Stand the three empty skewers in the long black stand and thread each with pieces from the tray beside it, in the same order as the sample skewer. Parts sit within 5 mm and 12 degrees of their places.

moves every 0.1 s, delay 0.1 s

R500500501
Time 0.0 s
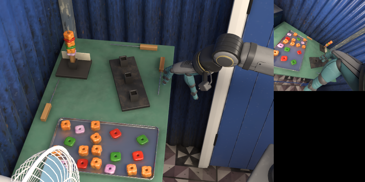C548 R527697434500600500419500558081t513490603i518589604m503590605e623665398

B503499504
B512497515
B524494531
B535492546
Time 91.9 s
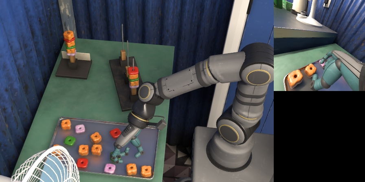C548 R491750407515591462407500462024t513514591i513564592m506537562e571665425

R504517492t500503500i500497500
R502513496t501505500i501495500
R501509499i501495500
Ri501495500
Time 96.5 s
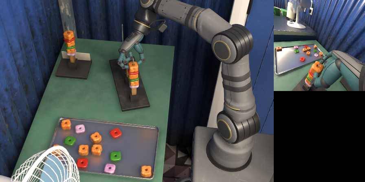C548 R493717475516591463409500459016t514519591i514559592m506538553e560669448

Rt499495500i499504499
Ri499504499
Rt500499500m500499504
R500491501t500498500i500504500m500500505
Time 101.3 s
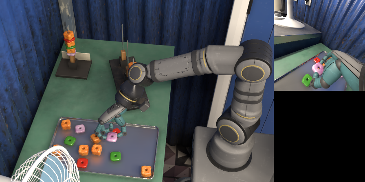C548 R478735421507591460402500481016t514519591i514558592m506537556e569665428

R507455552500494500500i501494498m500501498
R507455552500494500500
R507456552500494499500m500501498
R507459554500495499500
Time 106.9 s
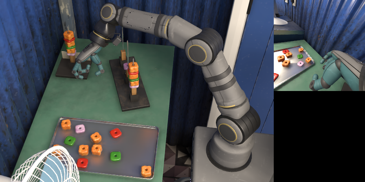C548 R456724467512591461404501473024t513514591i513565592m506537562e543678456

R458542462500508501500
R459544463501508500500
R464544468501507500500
R473542475501506500500
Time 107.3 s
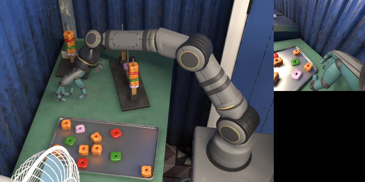C548 R443738455508591460402501482024t513514591i513565592m506537562e537681454

R483533485500505501500
R492520493
hold
R499502500
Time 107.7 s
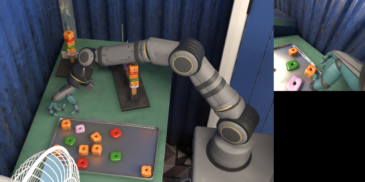C548 R437748449506591460401500487024t513514591i513565592m506537562e532685453

hold
hold
R501507495
R502513490
R503517488
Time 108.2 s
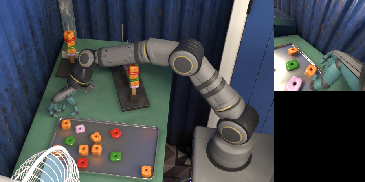C548 R437750449505591460401500487024t513514591i513565592m506537562e532685453

R502517491t500503500i500497500
R501513496t501505500i501495500
R500509499i501494500
R500504500i501494500
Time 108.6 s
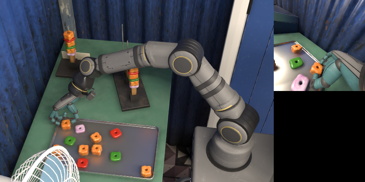C548 R437755446505591460401500487018t514518591i514560592m506537562e531685453

Ri501494500
Ri500499500
Ri500498499
Rt499503499i500496498m500500497
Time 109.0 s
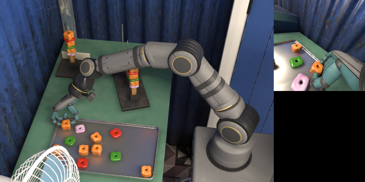C548 R437756446505591460401500487016t514518591i514557592m506537562e531685453

hold
R502492502t500505498i501494498
R504478504m500500497
R511464511500499500500
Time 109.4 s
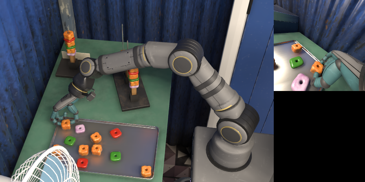C548 R438753446505591460401500487014t514520590i514557592m506537559e532685453

R520456520500498500500t500504499m500500497
R529454529500497500500m500500497
R534455535500497500500
R537457538500497499500
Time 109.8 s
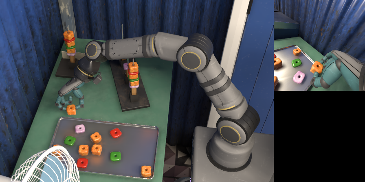C548 R446739454506591460401500484013t514520591i514557592m506537555e539679453

R538459539500496499500i501494498m500501498
R539459539500496499500
R539459539500496500500
R539459539500496500500
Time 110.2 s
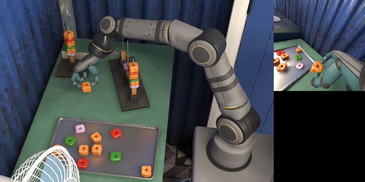C548 R458725467508592461402500481014t514521591i514557592m506538553e546675453

R538459539
R538460539499496499500
R539460539499496499500
R540463541499496499500
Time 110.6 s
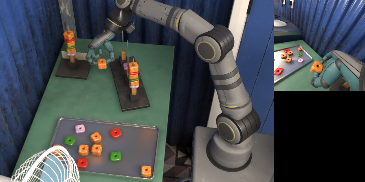C548 R469714478509592461403500477014t514521591i514556592m506538553e550674455

R541467542500496499500
R540476541
R536487536500497500500
R527495527
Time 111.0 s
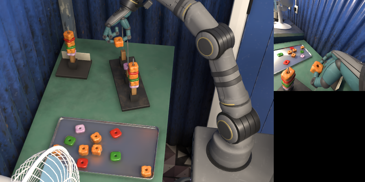C548 R483703492511592461404500474014t514521591i514556592m506538553e551677461

hold
R506500506
hold
hold
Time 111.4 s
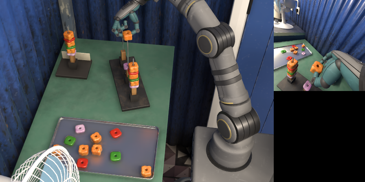C548 R488703497511592461404500472014t514521591i514556592m506538553e552678464

hold
R499503501
R499507502500500499500
R499512502
R499517501
R500527500
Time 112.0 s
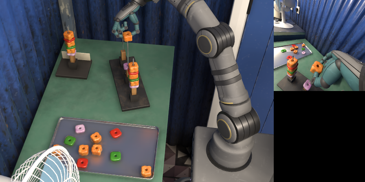C548 R488705498512591461404501472014t514521591i514556592m506538553e552679464

R500538500
R500551500
R500557500
R500554500
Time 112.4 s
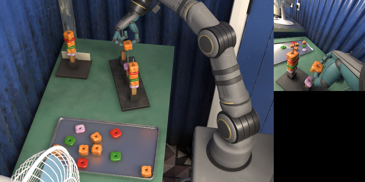C548 R488716498512591461404501472014t514521591i514556592m506538553e553678464

R500545500t500503499i500496499
R500530500t500501500i500498500
R500516500t500499500i500501500
R500506500t500498500
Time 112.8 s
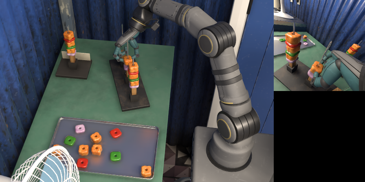C548 R488732498512591461404501472014t514520591i514557592m506538553e553678464

Rt500498499i500502499
Rt500497500i500502500
Rt499495500i499506500m500500501
Rt499497500i499504500m500499505
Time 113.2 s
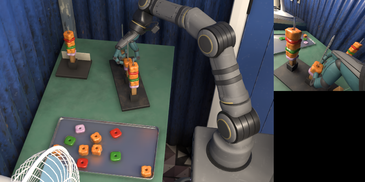C548 R488734498512591461404501472018t514518591i514559592m506538553e553678465

Rm500500505
R499491500t500497500i500504500m500500505
R499477500t500497500m500500505
R500459500
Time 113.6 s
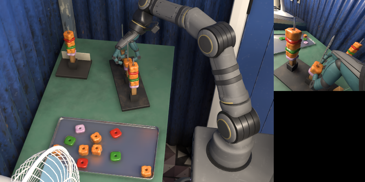C548 R488733498512591461404501472024t513514591i513564592m506537558e553678464

R500445500
R500437498
R499435494i500500499
R497446480
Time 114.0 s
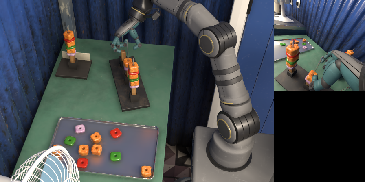C548 R488717498512592462404501472027t513512591i513567592m506537562e553677463

R495464461
R493482445
R492495436
R491504434
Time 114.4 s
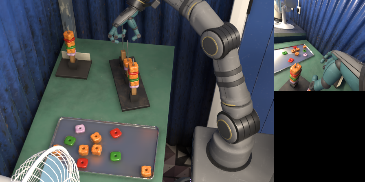C548 R486703485512592462404501472027t513512591i513566591m506537562e557671453

R492512434499501500500
R492520437
R493529441
R493537445
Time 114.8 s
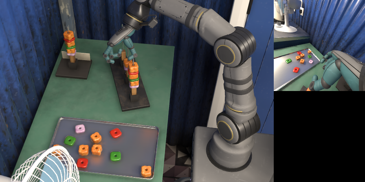C548 R484707463511591461404500473027t513512591i513566591m506537562e563666440

R493542448
R493544449
R494545450
R494546451
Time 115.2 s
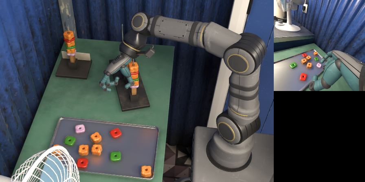C548 R482719448512591461404500473027t513512591i513566591m506537562e566665434

R494546451
R494547453
R494548454500501501500
R495547460
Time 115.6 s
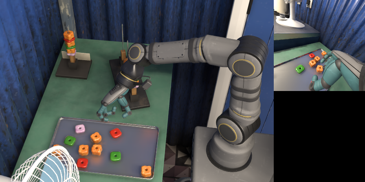C548 R480735431512591461404501473027t513512591i513566591m506537562e566665431

R496543470
R498533481
R499519491
R500508497
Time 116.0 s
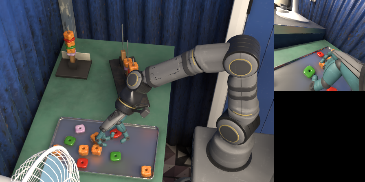C548 R479749420511591460404500474027t513512591i513566591m506537562e562666433

hold
hold
hold
hold
R501506495
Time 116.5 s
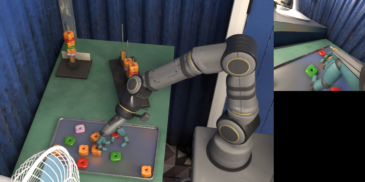C548 R479751419510591461404500474027t513512591i513566591m506537562e562666434

R502513489
R503518488
R502517491t500503500i500497501
R501513496t500505500i500495501
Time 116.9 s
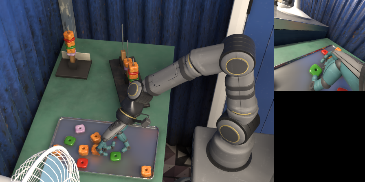C548 R479755416511591461404500474027t513512591i513566591m506537562e561666434

R500509498i500495500
Ri501495500
Rt500502500i500495500
Ri501495500
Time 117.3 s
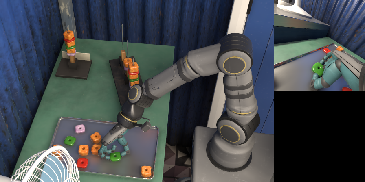C548 R480758415510591461403500474020t514516590i514560591m506537562e559667435

Rt499499500i500499500
Rt499501500i500498499m500500498
Rt499503500i500497499m500500497
R500493502t500503500i501495499
R500479505t500504500m500500497
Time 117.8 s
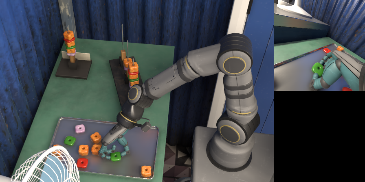C548 R480758415511591461404500474019t514516590i514559591m506537560e559667435

R501462513500499500500
R503451524t500502499i500497499m500500497
R504447535500498499500
R505446542500498499500
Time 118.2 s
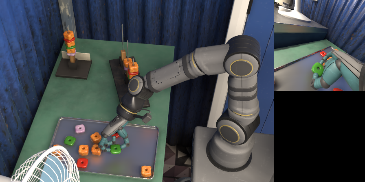C548 R480746420511591461404500473018t514517591i514558591m506537557e566665431

R505447545500497499500t500502499
R505448546t500503499i501495499
R505448547500497500500m500500499
R505449547t500503499m500501498
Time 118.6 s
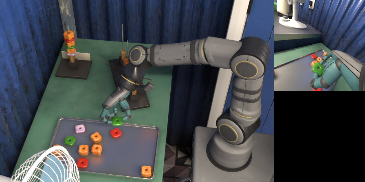C548 R482731432512591461404500471018t514518591i514559592m506537556e568665430

R505451549500497500500i501494498
R505456552m500500498
R506463557500497499500
R507472562500497499500
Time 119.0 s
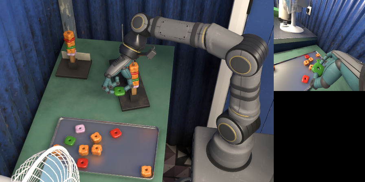C548 R483714448513592462405500468018t514518591i514558592m506538554e566665434

R507480565500497499500
R507487567500497500500e480514544
R507492568
R507497569500497500500
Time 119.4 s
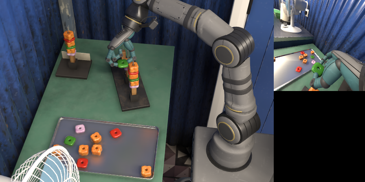C548 R485706469515591462406501465017t514518591i514558592m506537553e559668446

R507499564
R506502555500498500500
R505502539
R502502522500499500500
